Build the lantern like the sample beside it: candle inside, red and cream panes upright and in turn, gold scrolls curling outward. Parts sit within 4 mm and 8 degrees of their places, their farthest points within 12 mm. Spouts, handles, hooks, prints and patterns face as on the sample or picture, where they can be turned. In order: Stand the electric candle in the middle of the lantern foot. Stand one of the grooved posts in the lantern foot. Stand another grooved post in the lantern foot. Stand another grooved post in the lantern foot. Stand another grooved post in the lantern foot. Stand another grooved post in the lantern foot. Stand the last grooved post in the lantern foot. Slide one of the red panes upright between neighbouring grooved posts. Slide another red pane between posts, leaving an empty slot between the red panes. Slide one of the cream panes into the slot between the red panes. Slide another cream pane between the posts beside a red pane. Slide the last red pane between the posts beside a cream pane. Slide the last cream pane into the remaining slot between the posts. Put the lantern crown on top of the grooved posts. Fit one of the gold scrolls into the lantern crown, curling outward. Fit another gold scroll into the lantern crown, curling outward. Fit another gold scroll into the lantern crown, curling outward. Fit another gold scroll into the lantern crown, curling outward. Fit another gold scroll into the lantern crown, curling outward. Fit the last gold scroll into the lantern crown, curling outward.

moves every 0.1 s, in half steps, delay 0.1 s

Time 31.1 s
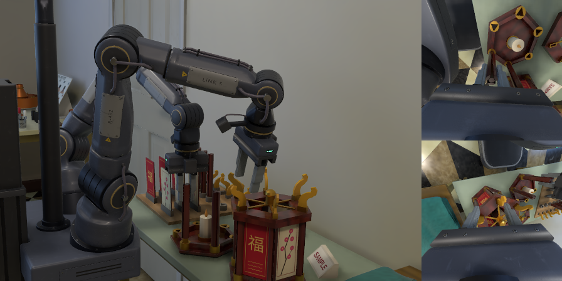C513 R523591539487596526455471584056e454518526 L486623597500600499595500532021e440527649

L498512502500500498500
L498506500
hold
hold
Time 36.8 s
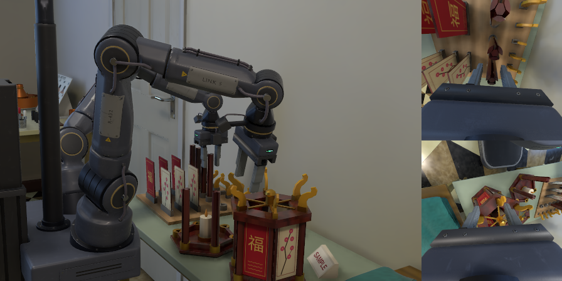C513 R523591540487596526455471584056e454518526 L503627700500600500588500547033e431539689

hold
hold
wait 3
L498476500
L499452496
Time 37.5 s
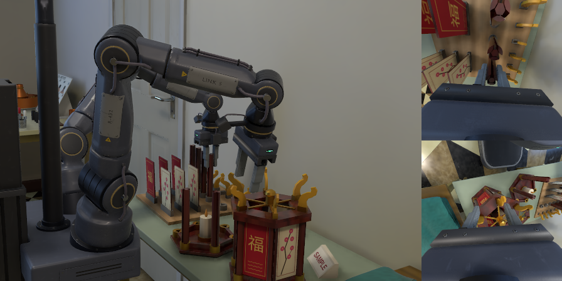C513 R523591540487596526455471584056e454518526 L503626700500600500588500547021e431539689

L504438472
L509438443500502500500
L516446409500504500500
L520458386500504500500
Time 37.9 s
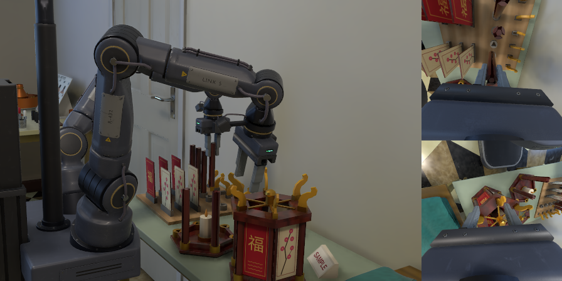C513 R522591540487596526455471584056e454518526 L505614692500600500589499546021e429535685

L524468376500506500500
L522476376500510500500
L523482370498512500500
L523486368498512500500
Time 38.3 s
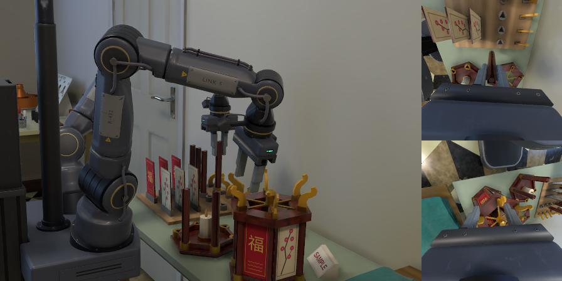C513 R523591540487596526455471584056e454518526 L510607665500600501591499541021e433531676

L524490372500510500500
L524492372500510500500
L523498370498508500500
L522504372498506500500
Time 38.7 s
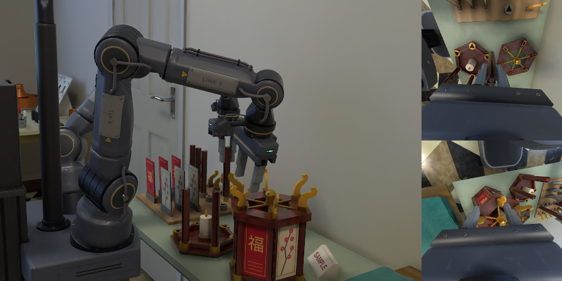C513 R523591540487596526455471584056e454518526 L516606636500600501594500534021e442532664

L521514382500506500500
L519524396
L511538429
L505548458
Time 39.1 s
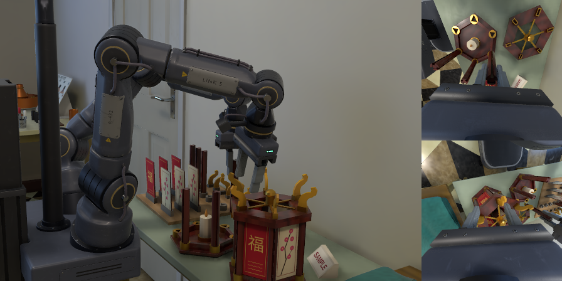C513 R523591539487596526455471584056e454518526 L520610612499600501595500531021e452537650

L501544484
L499530496
L498514502
hold
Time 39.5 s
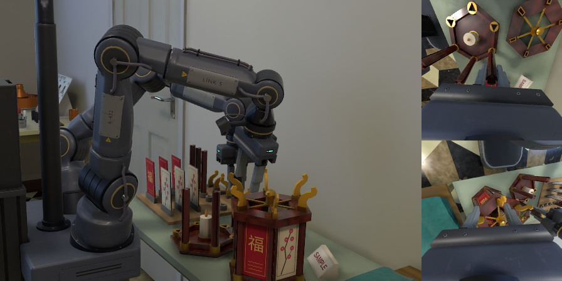C513 R523591540487596526455471584056e454518526 L521618608500600500595500531021e455541647

hold
hold
L498504502
L498510502
L497514504
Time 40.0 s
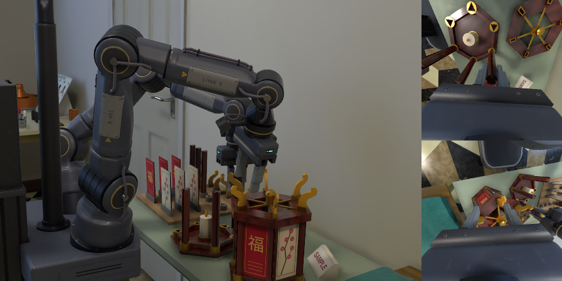C513 R523591539487596526455471584056e454518526 L521619608500600500595500531021e456541647

L498516502
L498518502
L498518500
L498516502500500498500
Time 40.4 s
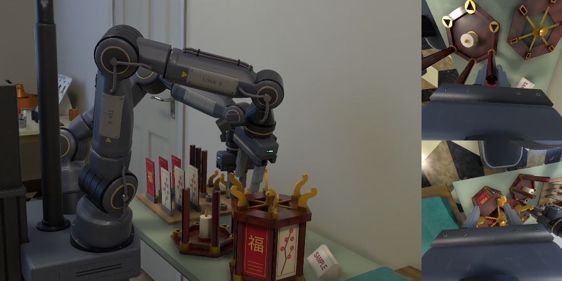C513 R523591539487596526455471584056e454518526 L521624608499600500595500531021e457542647

L498512502
hold
hold
L498502502500500500516
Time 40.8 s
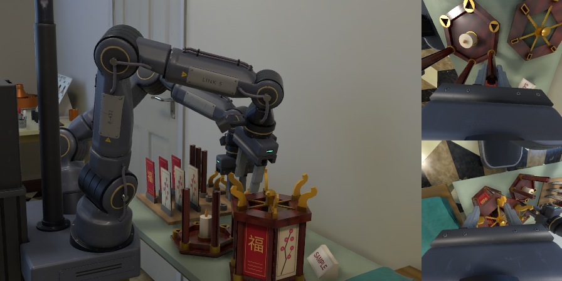C513 R523591539487596526455471584056e454518526 L521626608500600500595500531021e457543647

hold
hold
hold
hold
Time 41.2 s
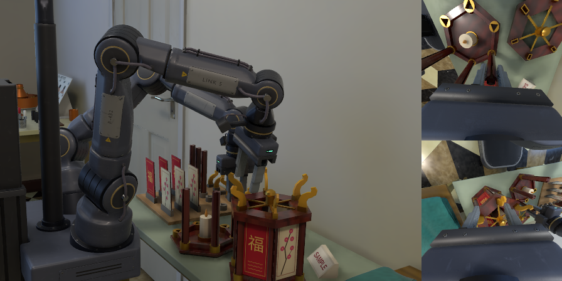C513 R523591540487596526455471584056e454518526 L521626609500600500595500531033e457543647

hold
hold
hold
hold
L498476500500500498505
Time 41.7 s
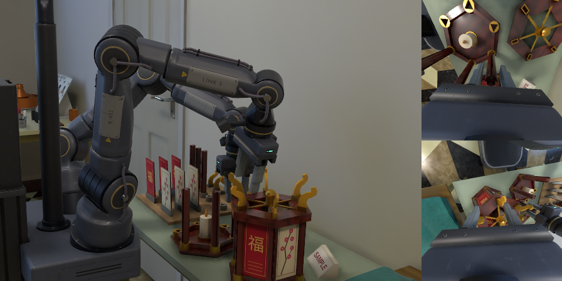C513 R523591540487596526455471584056e454518526 L521626609500600500595500531037e457543647

L498452500
L495430503500500500500
L494422513
L489428541
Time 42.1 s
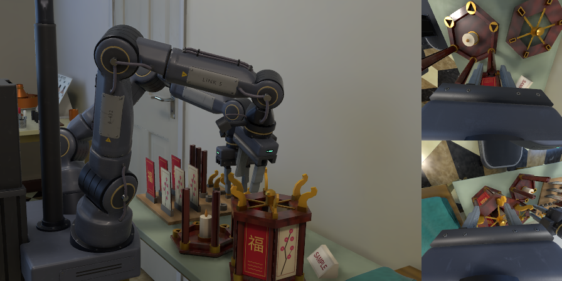C513 R523591539487596526455471584056e454518526 L521617609500600500595500531042e455540647

L482442572
L474458601500496500500
L469466617500494500500
L469474621500494500500
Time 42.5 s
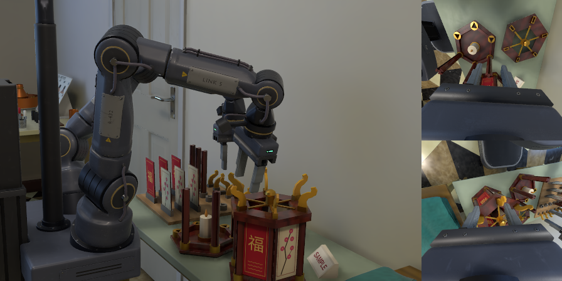C513 R523591540487596526455471584056e454518526 L518604623500600500595500532042e447534655

L471480621500492500500
L471484619500492500500
L469486621500492500500
L469490621500490500500
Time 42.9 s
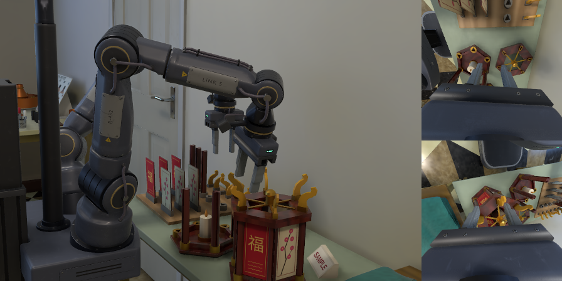C513 R523591540487596526455471584056e454518526 L512600649501600500593500537042e436530668

L470492623500490500500
L470496625500492502500
L468498623500492500500
L469504621502492500500
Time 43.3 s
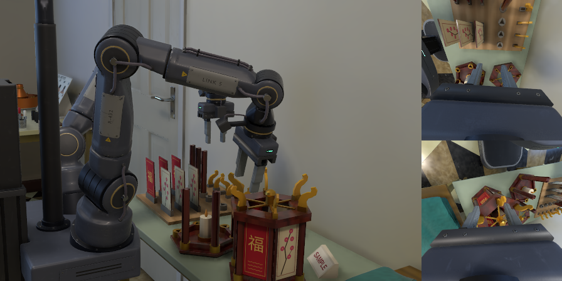C513 R523591540487596526455471584056e454518526 L506598676500600499590500543042e428529677

L471508619
L473516609500498500500
L474526597500498500500
L483538566
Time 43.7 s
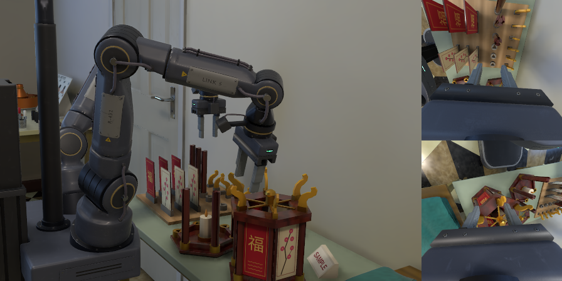C513 R523591540487596526455471584056e454518526 L500601701500600499588500547042e424531684

L490548535
L494542513
L497526504
L498514498
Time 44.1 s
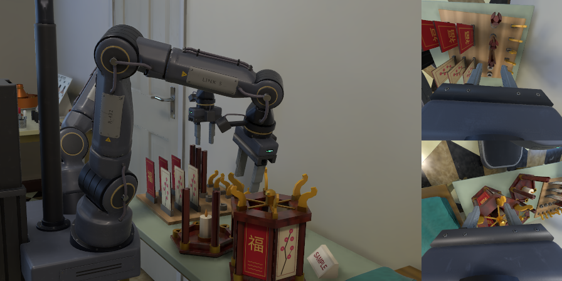C513 R523591540487596526455471584056e454518526 L497610711500600499588501547042e424534689

L498504498
hold
hold
hold
L498520500e500508510
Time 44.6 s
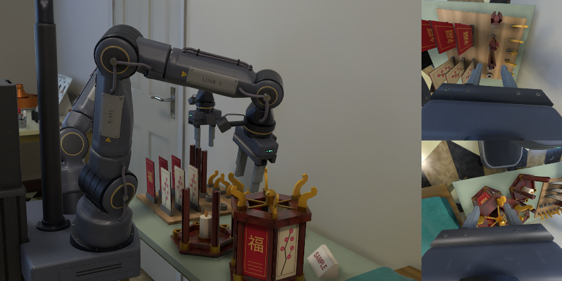C513 R522591540487596526455471584056e454518526 L497612711500600500588500547042e424535689

L500540500
L498556500
L498558498
L498544498
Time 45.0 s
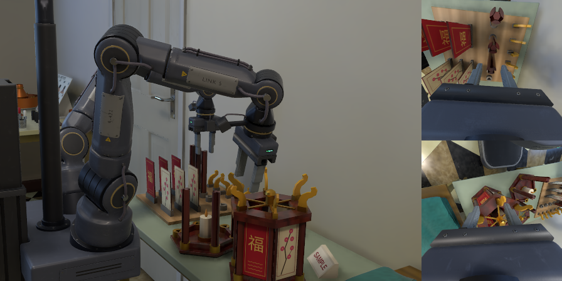C513 R522591540487596526455471584056e454518526 L497618711500600500588500547042e425537691

L498530500
hold
L498504500
hold
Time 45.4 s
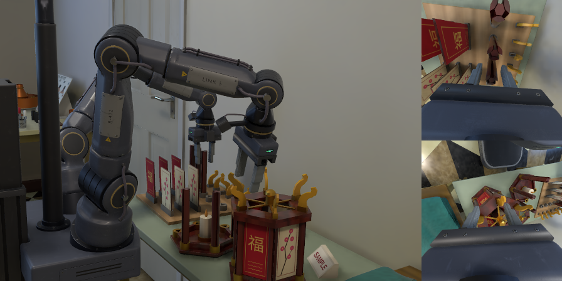C513 R523591540487596526455471584056e454518526 L497627711500600500588500547042e427539692

L498498500
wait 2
L498498500500500498460
L498498500500500498460
L498498500500500500460
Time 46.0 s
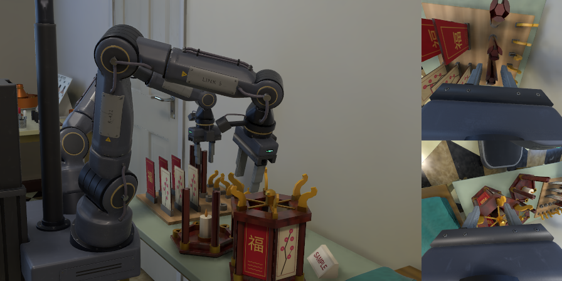C513 R523591540487596526455471584056e454518526 L497627711501600500588500547041e427539692

L498500500500500500466
hold
hold
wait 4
L498478500
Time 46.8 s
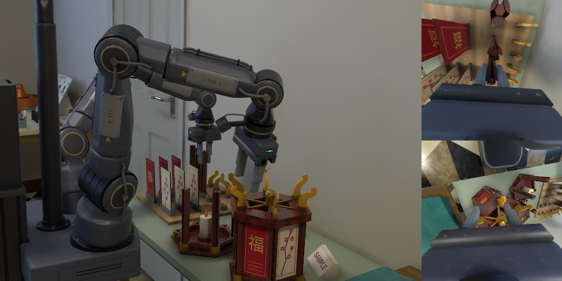C513 R523591540487596526455471584056e454518526 L497626711500600500588500547021e427539692

L501456496
L508442477
L514442452500498500500
L521448420500490500500
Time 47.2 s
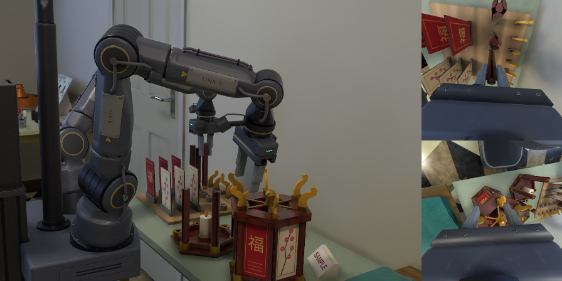C513 R522591540487596526455471584056e454518526 L498619709501600500588500547021e425536690

L523458396500480500500
L515468379500472500500
L508474376500464500500
L499480378500458500500
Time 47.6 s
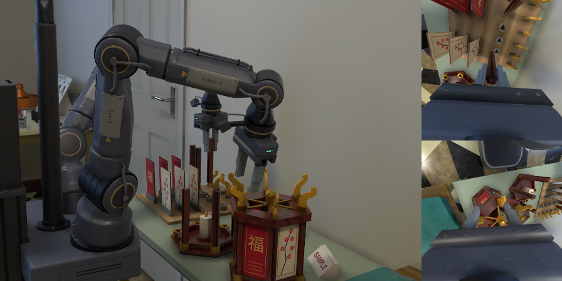C513 R523591540487596526455471584056e454518526 L503609685501600500579499561021e426531682

L491484377498454500500
L481486376498450500500
L472490382498452500500
L464494381498454500500
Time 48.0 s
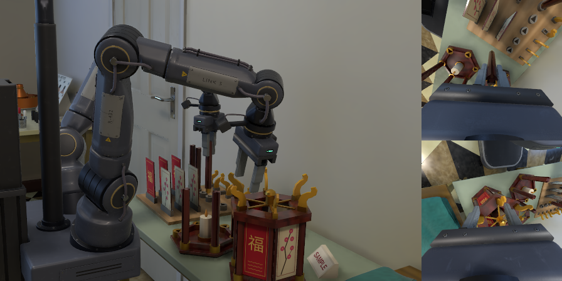C513 R523591540487596526455471584056e454518526 L500606658501600500553499585021e426525671

L456496382498458500500
L447502388498464500500
L442506396500472500500
L440514407500484502500
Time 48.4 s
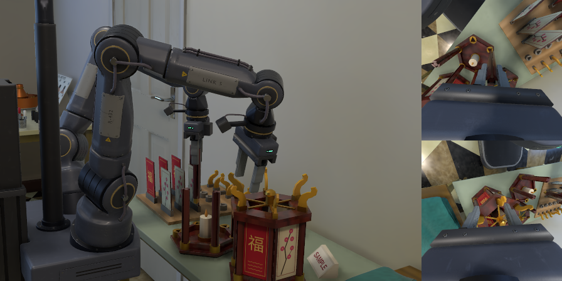C513 R523591540487596526455471584056e454518526 L490606633501600500526500596021e423521662

L444526422498492500500
L458540449498496500500
L474546474
L487540490
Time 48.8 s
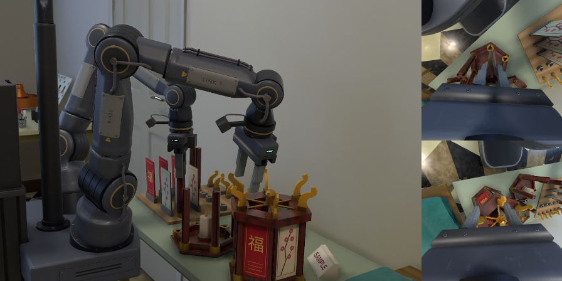C513 R523591540487596526455471584056e454518527 L480613618501600500521500598021e421519656

L494528499
L498514502
hold
hold
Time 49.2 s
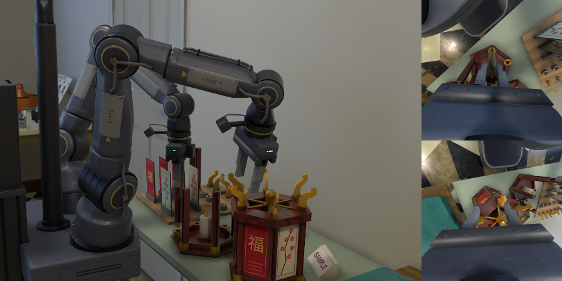C513 R523591540487596526455471584056e454518527 L480619617501600500521500598021e424520655

hold
L496504499500502500500
L496510499
L496514501
L498516502
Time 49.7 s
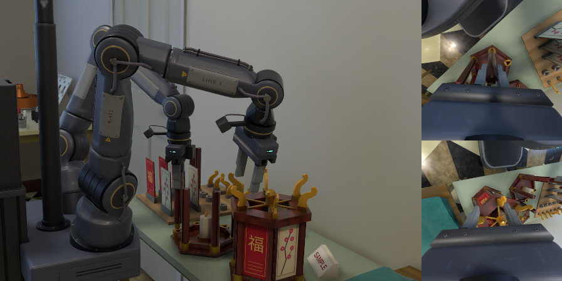C513 R523591540487596526455471584056e454518526 L479619617500600500521500598021e424520655

L498516502
L498518502
L498518500
L498514500
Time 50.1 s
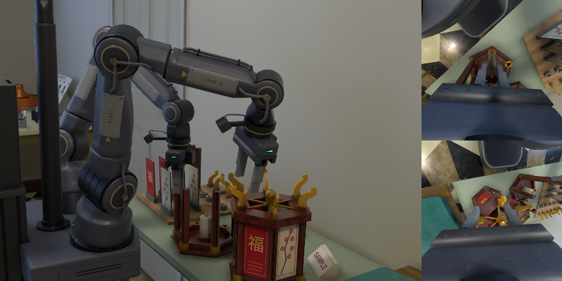C513 R523591540487596526455471584056e454518527 L479624617500600500522500598021e426521655

hold
hold
L498502502500500500516
hold
hold
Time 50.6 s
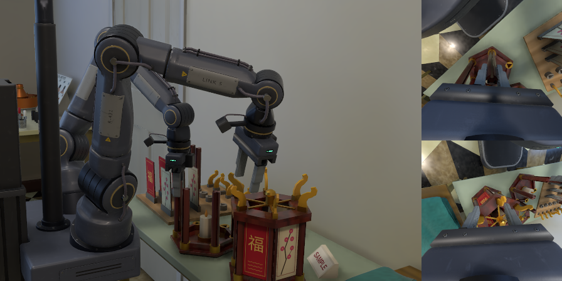C513 R523591540487596526455471584056e454518527 L479625617500600500522500598021e427521654

hold
hold
hold
hold
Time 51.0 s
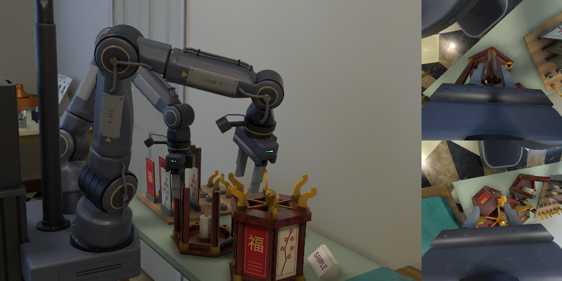C513 R523591540487596526455471584056e454518527 L480626617500600500521500598037e428521654

hold
hold
L496476499500500498505
L496452501
L497432504
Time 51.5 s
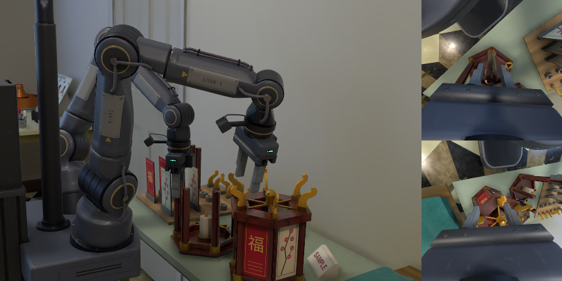C513 R523592540487596526455471584056e454518526 L479624617500600500521500598037e426521654

L500422512
L504428541500504500500
L506444576500506500500
L508460601500514502500
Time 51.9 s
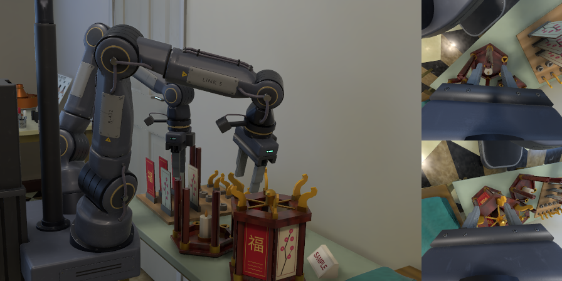C513 R523591539487596526455471584056e454518527 L480609621501600500523500597042e418518658

L512466617500522502500
L511476621500530500500
L510480625500538500500
L513484624502544500500
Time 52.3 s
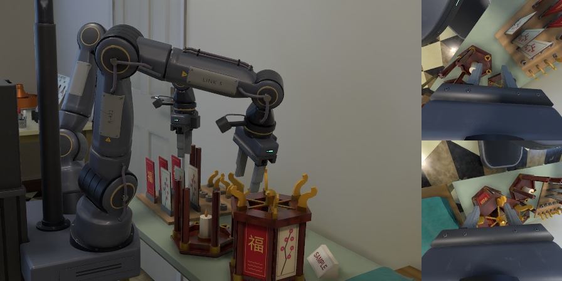C513 R523591540487596526455471584056e454518527 L483602645500600499537501593042e411518666

L513488624502546498500
L511490623500546498500
L511492623500546500500
L513496624502544500500
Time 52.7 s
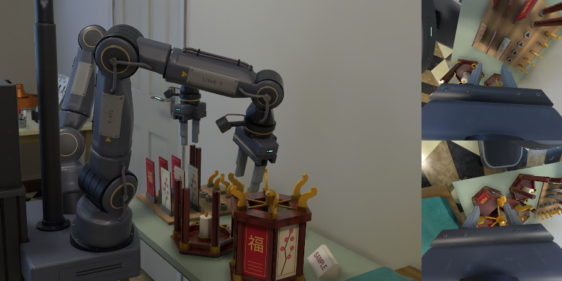C513 R523591540487596526455471584056e454518526 L486599672501600499566500576042e409521673

L514500626502540500500
L511504621502532500500
L511508621502524498500
L510516613500516498500
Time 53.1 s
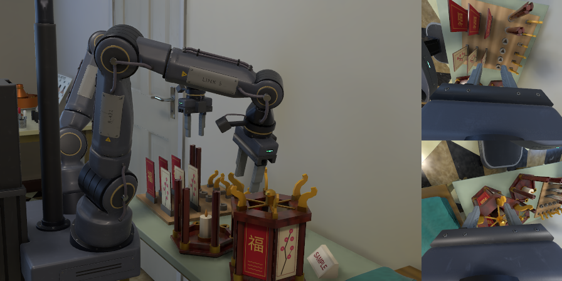C513 R523591540487596526455471584056e454518526 L489599699500600499584501554042e414526681

L509526597
L506540564502502500500
L503548535
L500542514
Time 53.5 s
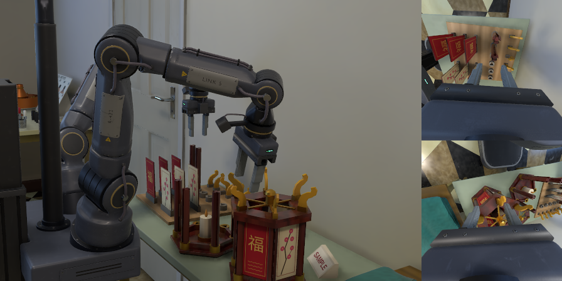C513 R523591540487596526455471584056e454518526 L491605720500600499588501547042e421533689

L500528502
L498514498
hold
hold
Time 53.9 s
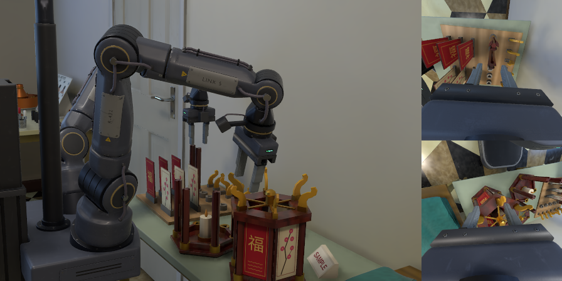C513 R522591540487596526455471584056e454518526 L491612722500600500588500547042e422535690

hold
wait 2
L500518500
L500540500
L498554500
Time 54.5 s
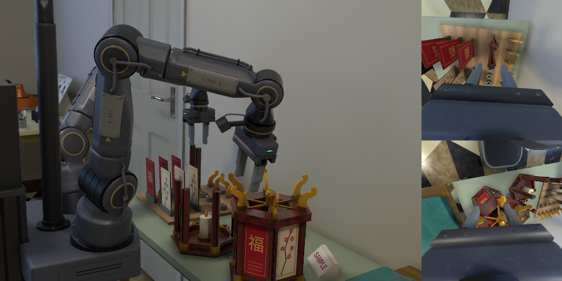C513 R522591540487596526455471584056e454518526 L492612722500600500588500547042e422535690

L498556498
L498546498
L498528500
L498514500
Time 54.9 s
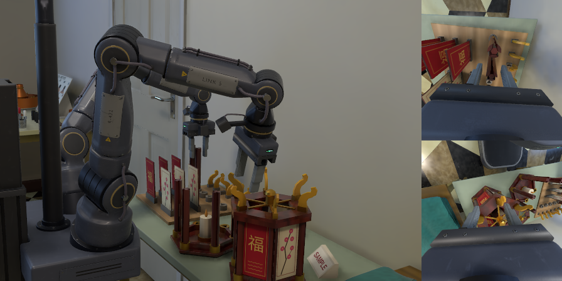C513 R523591540487596526455471584056e454518526 L492625722500600500588500547042e424538692

hold
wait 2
L498498500500500500460
L498498500500500500460
L498498500500500500460
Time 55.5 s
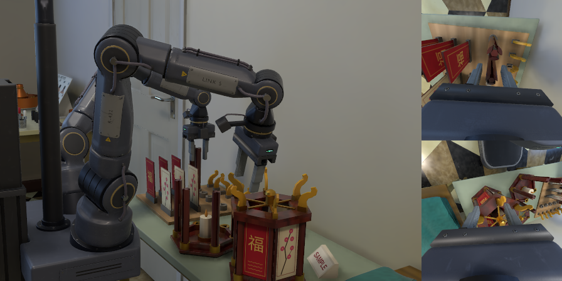C513 R522591540487596526455471584056e454518526 L492627722500600500588500547042e425538693

L498498500500500498465
hold
hold
hold
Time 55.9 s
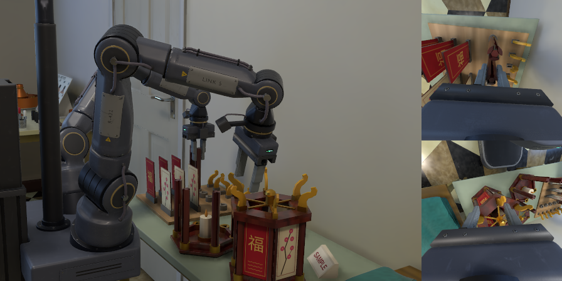C513 R522591540487596526455471584056e454518526 L492626722500600500588500547021e424538693

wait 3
L498476500
L501452494
L507436471500498500500
L514436439500496500500
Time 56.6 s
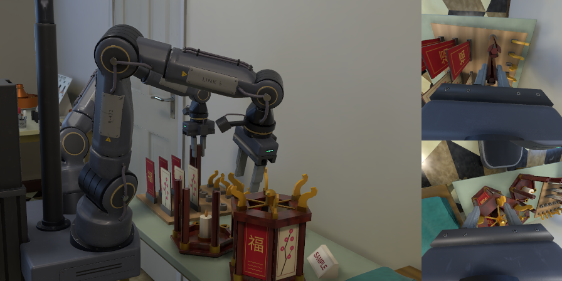C513 R522591540487596526455471584056e454518526 L492622721501600500588500547021e424537692

L521446406500486500500
L526458385500474500500
L528470375500464502500
R498498500 L529476371498456500500
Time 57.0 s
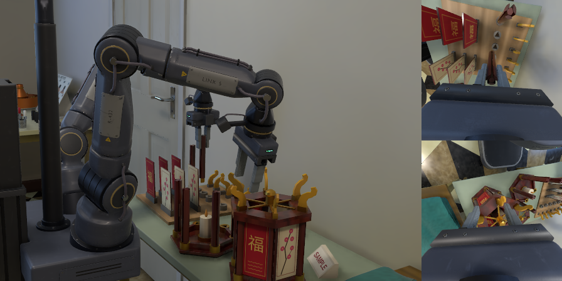C513 R522591540487596526455471584056e454518526 L496610703501600500583499557021e423531684

L529482369498450500500
L529484371498446500500
L531490369500446500500
L531494369500448500500
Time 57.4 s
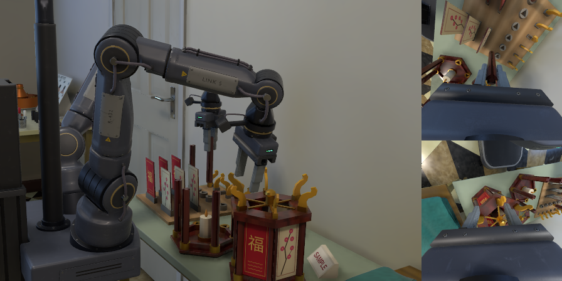C513 R523591540487596526455471584056e454518526 L503606675500600500557500582021e427527673

L531498369498454500500
L528502373498464500500
L527512381500476500500
L525522395500486498500
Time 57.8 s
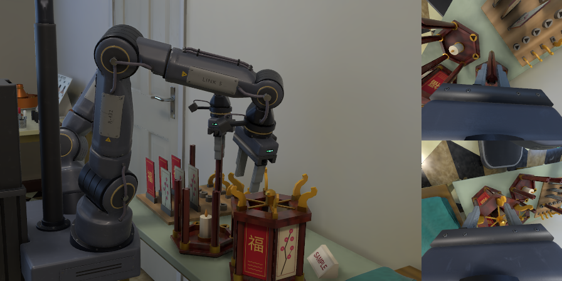C513 R523591540487596526455471584056e454518526 L510606646500600500527500596021e436527660

L517538422
L509550455
L501544484498500500500
L498530498
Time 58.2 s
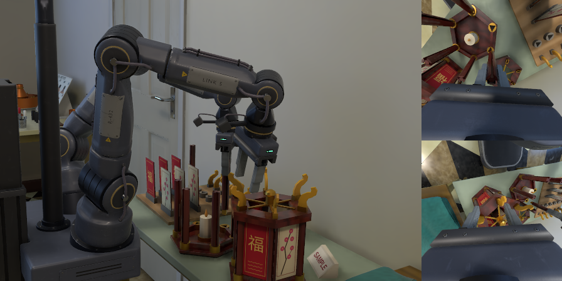C513 R523591539487596526455471584056e454518526 L514614629500600501521499598021e443530652

L498514502
L498504502
hold
hold
